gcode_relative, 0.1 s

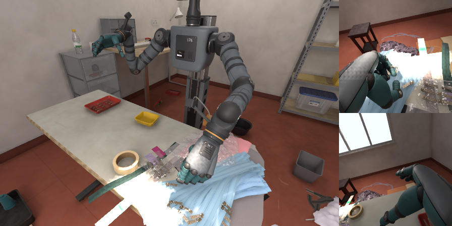R 430 -218 318, 51 63 -59, 85 -48 23, 96, tips 15 -12 123, 21 106 124, 4 106 125, -13 107 122, -28 104 102. L 627 294 74, 11 -40 -91, -97 -25 0, 3, tips 18 -34 106, 18 -60 108, 6 -44 74, -10 -40 66, -21 -40 59. Camera 891 430 464, -70 -48 -53, -57 82 2

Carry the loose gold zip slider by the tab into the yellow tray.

T2 G91 G1 X0.6 Y-3.7 Z-6.1 A0.5 B0.1 C1.5 S2.7
